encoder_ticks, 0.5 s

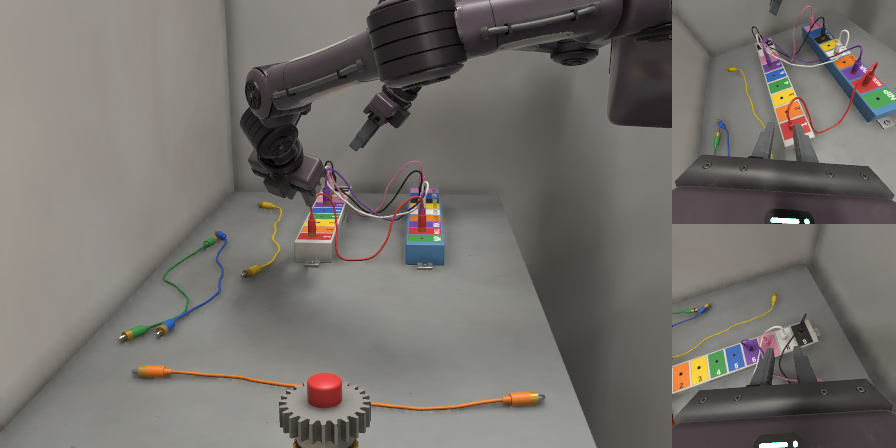R joints 63 46 -64 93 -59 -38 111, 647 -199 152, 61 5 -79, 9 -100 1, 27. L joints 78 47 -94 78 -39 29 32, 605 126 121, 18 -73 -66, -97 -1 -25, 27. Torso joints 792. Base. Camera -12 1230 437, 43 -86 -28, -90 -44 -1
2766,2576,1315,3112,1374,1617,3307,27,2932,2587,976,2933,1609,2376,2415,27,792,0,0,2048

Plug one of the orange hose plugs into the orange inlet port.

2767,2575,1315,3110,1373,1618,3307,27,2904,2736,912,3088,1878,2167,2095,27,792,0,0,2048
